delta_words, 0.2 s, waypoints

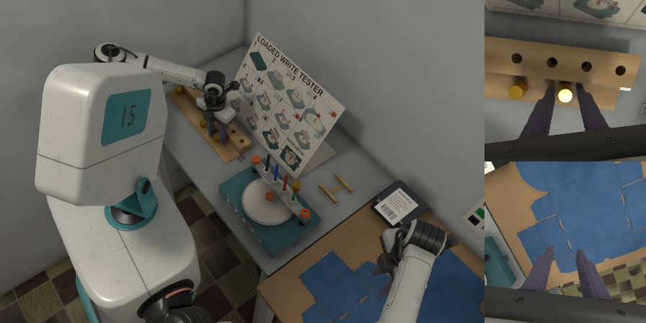R 347 956 305, 0 100 1, 11 1 -99, 40. L -64 1150 876, 0 100 0, 78 0 -62, 38. Base. Camera 1997, 2 83 56, 100 -2 0

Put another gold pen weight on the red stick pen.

L right 0 close 38
